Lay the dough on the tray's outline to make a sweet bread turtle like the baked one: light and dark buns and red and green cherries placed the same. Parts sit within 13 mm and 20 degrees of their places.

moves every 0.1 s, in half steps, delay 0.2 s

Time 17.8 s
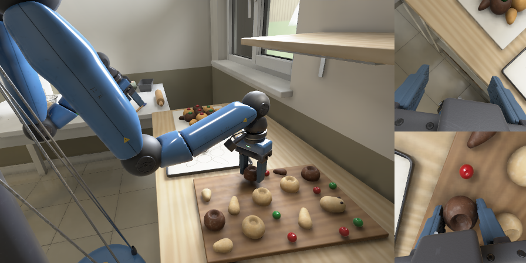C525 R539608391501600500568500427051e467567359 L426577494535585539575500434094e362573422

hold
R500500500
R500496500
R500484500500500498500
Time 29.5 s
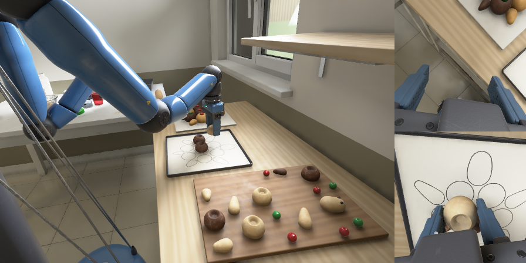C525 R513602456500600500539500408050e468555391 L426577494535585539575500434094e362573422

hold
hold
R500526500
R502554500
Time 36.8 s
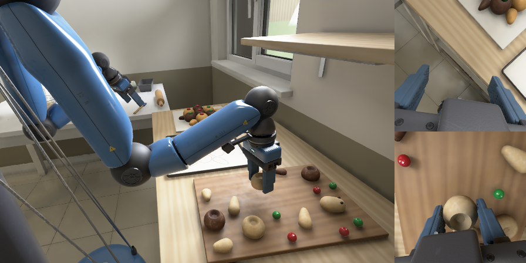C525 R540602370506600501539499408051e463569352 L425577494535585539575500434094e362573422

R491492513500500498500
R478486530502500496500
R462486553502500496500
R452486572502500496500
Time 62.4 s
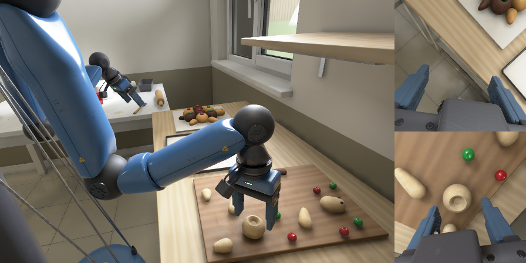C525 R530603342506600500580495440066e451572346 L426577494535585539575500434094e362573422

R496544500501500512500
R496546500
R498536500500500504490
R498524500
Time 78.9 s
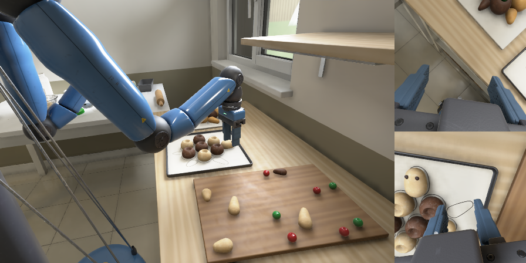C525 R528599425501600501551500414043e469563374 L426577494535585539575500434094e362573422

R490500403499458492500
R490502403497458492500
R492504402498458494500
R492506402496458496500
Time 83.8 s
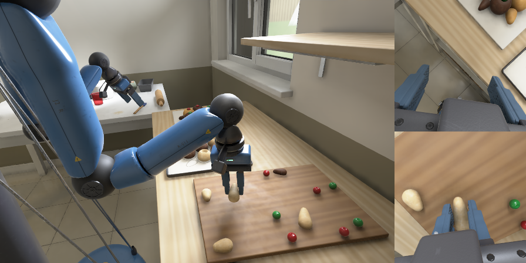C525 R522602367510599502597491479025e444573348 L426577494535585539575500434094e362573422

R490494601504508504500
R489498607502508506500
R489500607502508506500
R491500609502508506500
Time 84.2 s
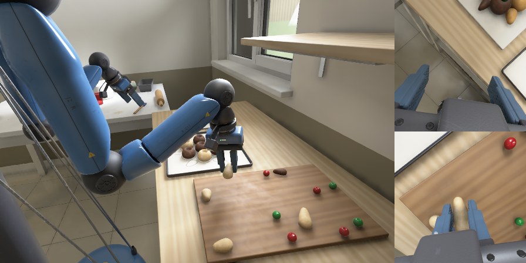C525 R520599387510599505596491474026e447572351 L426577494535585539575500434094e362573422

R491500609502510506500
R489500609501510506500
R489500607499508508500
R491498607497508508500
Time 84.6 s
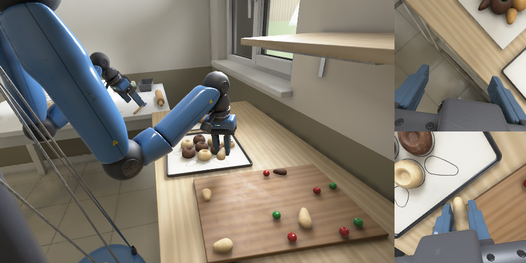C525 R518599411507600505594495467026e455570360 L426577494535585539575500434094e362573422

R491498609497510506500
R489500609497510506500
R489502605496508504500
R491504607498508502500
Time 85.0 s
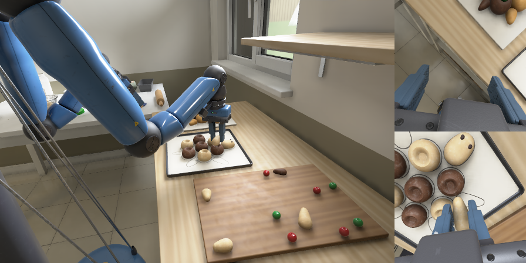C525 R515599435502600501592499461026e464565375 L426577494535585539575500434094e362573422

R491508607500508500500
R491510605502508500500
R490510597502508500500
R494508573502506500500
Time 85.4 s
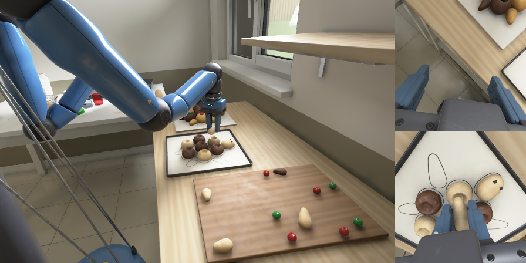C525 R513601462500600499589500454026e470552396 L426577494535585539575500434094e362573422

R498506546502504500500
R500502522
hold
hold
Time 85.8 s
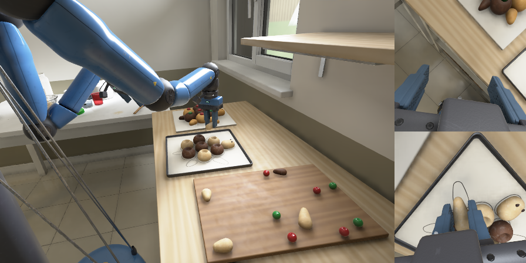C525 R512602474500600500587500451026e472544404 L426577494535585539575500434094e362573422

hold
hold
R500528500500502500500
R500554500
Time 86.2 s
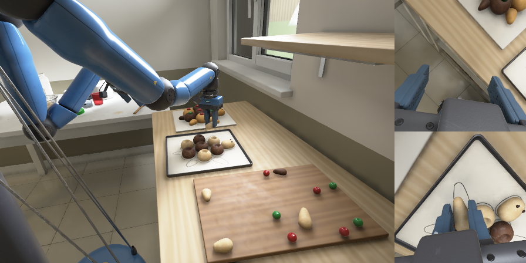C525 R512602473500600500587500451026e472544404 L426577494535585539575500434094e362573422

R500558500
R500546500
R500530500
R500516500500500500511
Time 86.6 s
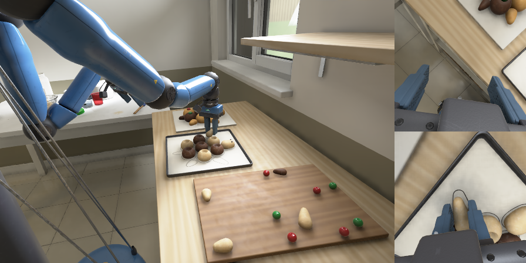C525 R512613473500600500587500450026e472543405 L426577494535585539575500434094e362573422

hold
hold
hold
hold
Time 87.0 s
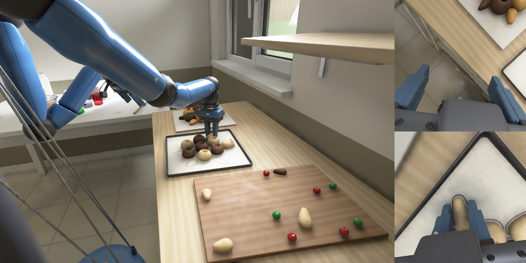C525 R512616474500600500587500450034e473542406 L426577494535585539575500434094e362573422

hold
R500484500
R500466500
R500450498
R501440494500500500507
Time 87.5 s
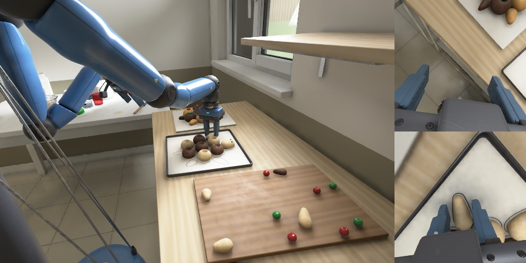C525 R512613473500600500587500450037e472542405 L426577494535585539575500434094e362573422

R510444475
R520456452500498500500
R532476427500496500500
R540492406500496500500
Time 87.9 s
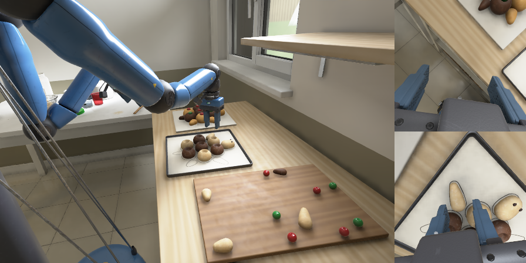C525 R513601470500600500587500451044e472545402 L426577494535585539575500434094e362573422

R544500398500496500500
R544502398498496500500
R542502398498496500500
R542500400498496500500
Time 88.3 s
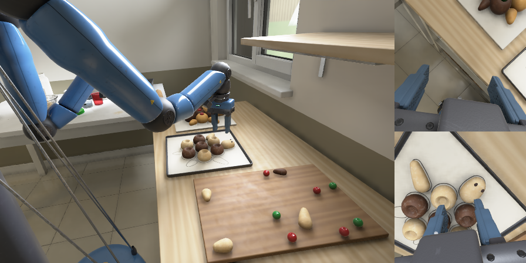C525 R522599449500600501588500453044e472554390 L426577494535585539575500434094e362573422

R542500400498496500500
R544502400500494500500
R544502400500494500500
R542500400
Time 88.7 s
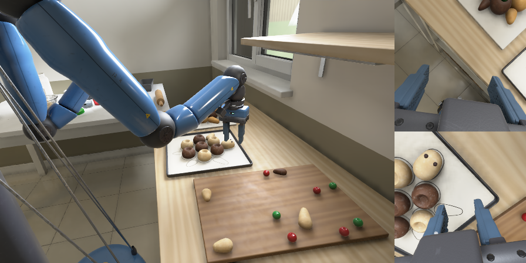C525 R532599427500600500590500456044e473560378 L426577494535585539575500434094e362573422

R542500400498496500500
R544498400
R542500400500496500500
R542500400500494500500
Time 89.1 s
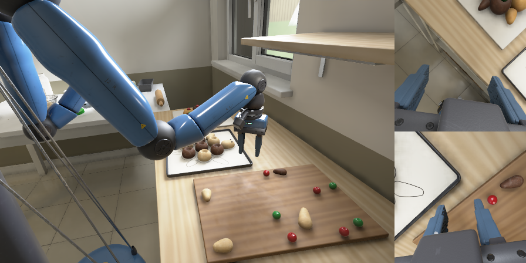C525 R543600402500600500592501460044e475563366 L426577494535585539575500434094e362573422

R544500400
R544502400498496498500
R542506400498496498500
R542508400498496500500
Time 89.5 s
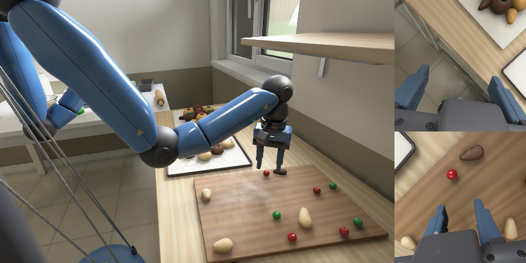C525 R552600380500600501593501463044e478563358 L426577494535585539575500434094e362573422

R542510404500496500500
R539510410500496498500
R528510431
R518506456498498500500
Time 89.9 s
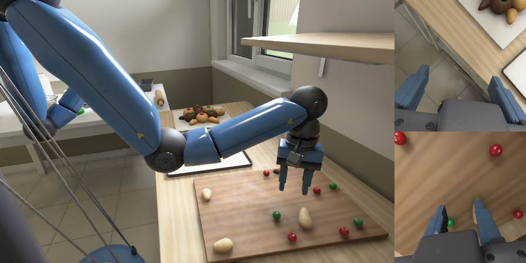C525 R560602361499600501594501466044e483561353 L426577494535585539575500434094e362573422

R508502479
hold
hold
hold
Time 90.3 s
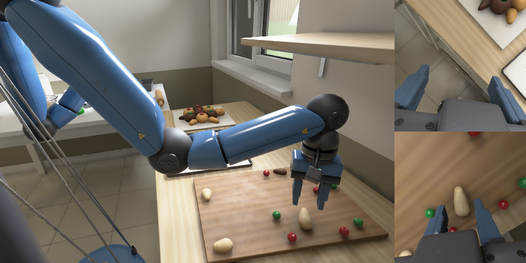C525 R564603352500600500594500467044e486560349 L426577494535585539575500434094e362573422

R500522500
R500544500
R500546500
R500536500500500498488
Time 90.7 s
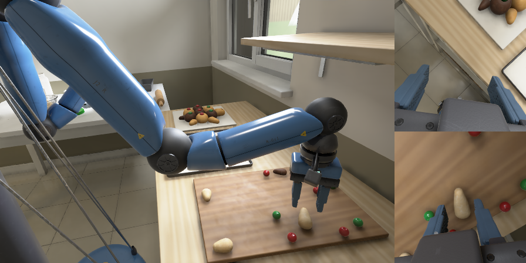C525 R564607352500600500594500467044e485560349 L426577494535585539575500434094e362573422

R498524500
R498514500
hold
hold
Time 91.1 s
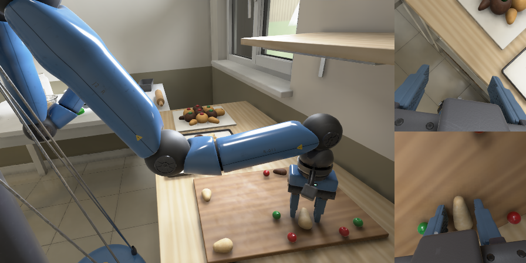C525 R564614352500600500594500467041e484561349 L426577494535585539575500434094e362573422

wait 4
R500498500500500500497
hold
R500500500500498500497
hold
hold
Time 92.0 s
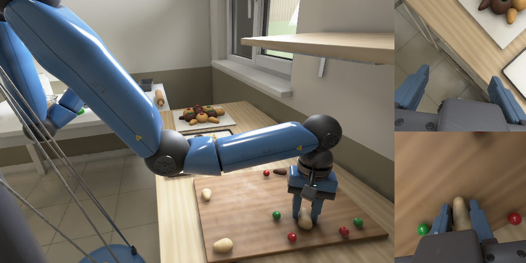C525 R564614352500600500594500467032e484561349 L426577494535585539575500434094e362573422

hold
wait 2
R500498500500502500497
hold
hold
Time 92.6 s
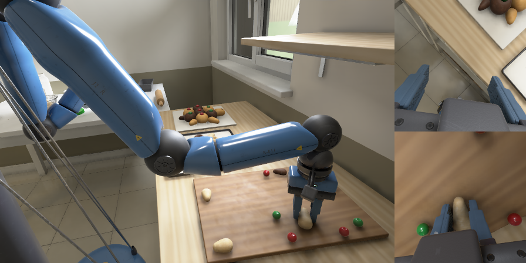C525 R564614352500600500595500468027e484561349 L426577494535585539575500434094e362573422

hold
R500484500
R500466500
R500448502
R495438506502506502500
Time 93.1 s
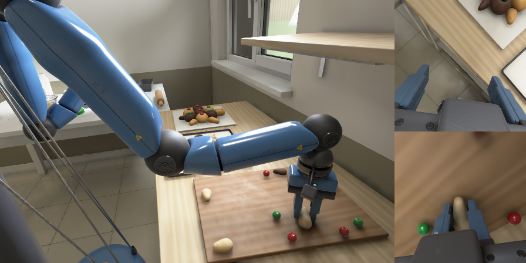C525 R564613353500600500594500467026e484561349 L426577494535585539575500434094e362573422

R484448525502522502500
R472466545500536500500
R459482564498550500500
R452492574500560500500
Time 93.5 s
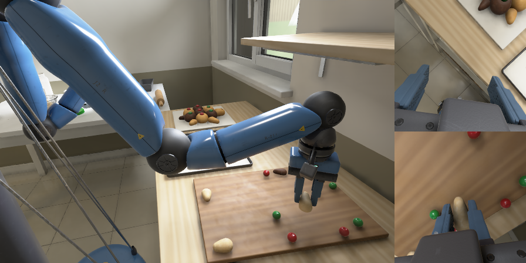C525 R562601355500600501592500460026e485560350 L426577494535585539575500434094e362573422

R450500578502564498500
R450500578504566496500
R450500578506566496500
R450500578506566498500
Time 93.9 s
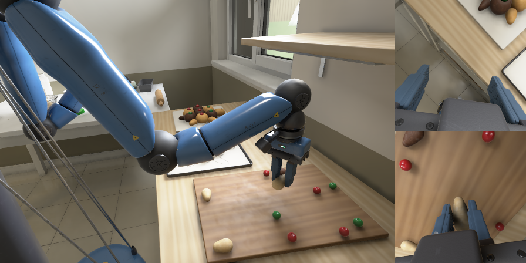C525 R551599373502600500562499421026e475565356 L426577494535585539575500434094e362573422

R450500578506564499500
R452500578506564499500
R452500578506566501500
R450500578504566504500
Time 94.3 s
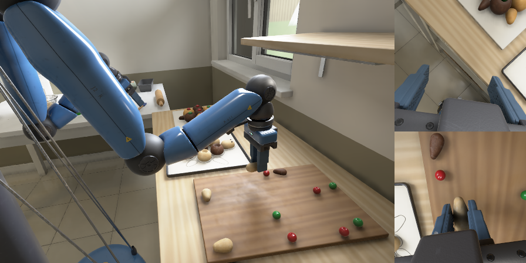C525 R541599388505600502523501403026e469567359 L426577494535585539575500434094e362573422

R448506579502564506500
R450510578502564506500
R452510576501564506500
R456510572499560506500
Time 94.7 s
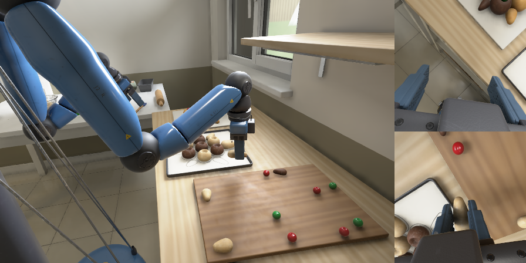C525 R530599406504600502473503404026e465567364 L426577494535585539575500434094e362573422

R466508555499546506500
R479506534500530504500
R489502515500514502500
R496500504
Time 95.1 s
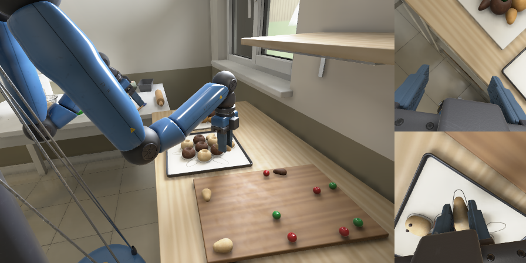C525 R521602421500600500436500423026e464566370 L426577494535585539575500434094e362573422

hold
hold
R500526500
R500554500500498500500
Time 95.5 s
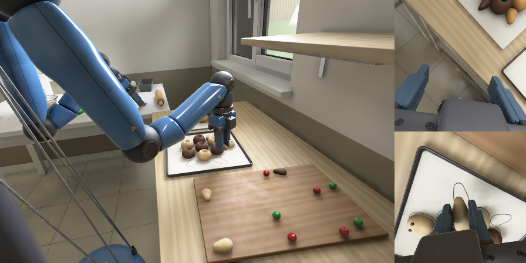C525 R519602423499600500431500428026e464566371 L426577494535585539575500434094e362573422

R500558498
R500546498
R500530500
R500516500500500500511
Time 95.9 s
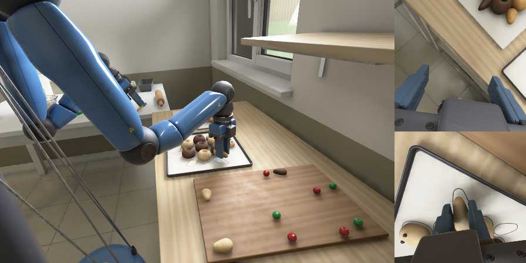C525 R519611423499600500432499427026e462567369 L426577494535585539575500434094e362573422

R500506500
hold
hold
hold
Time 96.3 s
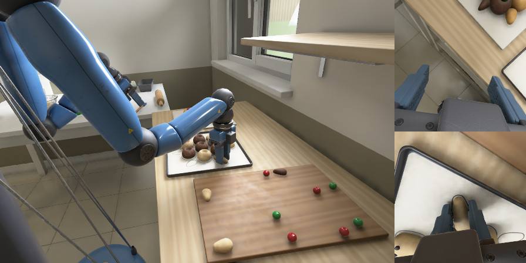C525 R519616423499600500432499427034e462567369 L426577494535585539575500434094e362573422

hold
R500484500
R500468500502500498500
R500450500504500496500
R498440494504498496505
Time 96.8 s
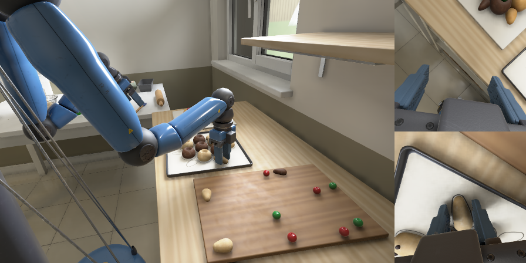C525 R519615423499600500432499427037e462567369 L426577494535585539575500434094e362573422

R496442474505492494500
R494454450505486494500
R492476424503478492500
R490492406501472492500
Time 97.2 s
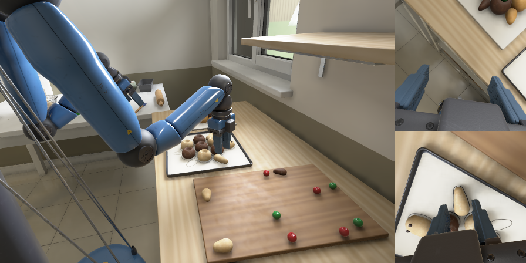C525 R519601419504600504435506424042e459568365 L426577494535585539575500434094e362573422

R487500397499470494500
R487502397496470494500
R487502397494470495500
R487502397494468495500
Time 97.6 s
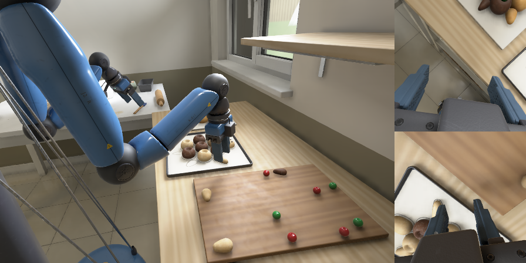C525 R517599398508599507453510413042e449572353 L426577494535585539575500434094e362573422

R487502397494468495500
R487500395492470497500
R487502395492470499500
R489504395492470499500
